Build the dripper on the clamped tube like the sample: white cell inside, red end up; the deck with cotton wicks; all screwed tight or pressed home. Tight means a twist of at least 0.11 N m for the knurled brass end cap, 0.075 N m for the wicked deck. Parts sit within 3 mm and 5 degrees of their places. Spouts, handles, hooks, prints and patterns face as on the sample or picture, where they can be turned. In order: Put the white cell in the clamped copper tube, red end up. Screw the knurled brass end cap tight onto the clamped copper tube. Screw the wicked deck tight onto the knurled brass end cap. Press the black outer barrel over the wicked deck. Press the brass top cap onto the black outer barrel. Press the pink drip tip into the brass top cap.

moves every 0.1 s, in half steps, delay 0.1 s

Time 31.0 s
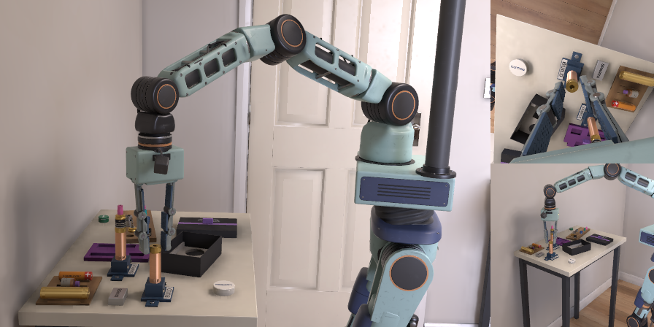C512 R457592522500600500415501448029e516495580

hold
hold
hold
R500498500500510500500
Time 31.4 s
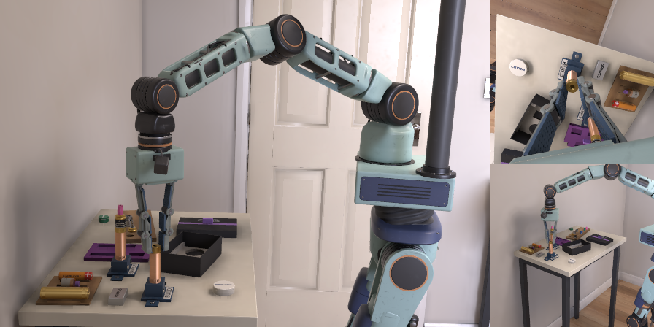C512 R457592522500600500415501448022e516495580

R500500500500550500500
R500500500500594500500
R500500500500616500500
R500500500500618500500
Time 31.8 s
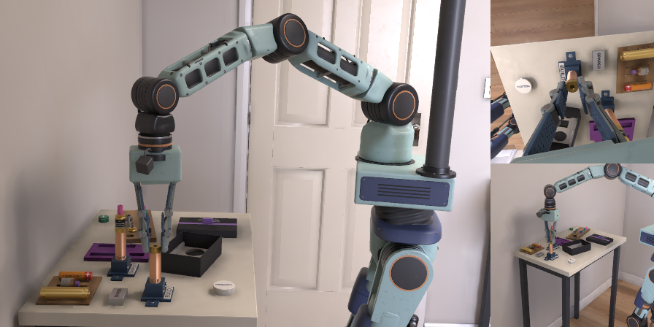C512 R457592522500600500400500506022e518494578

R500500500500616500500
R500500500500616500500
R500500500500616500500
R500500500500616500500
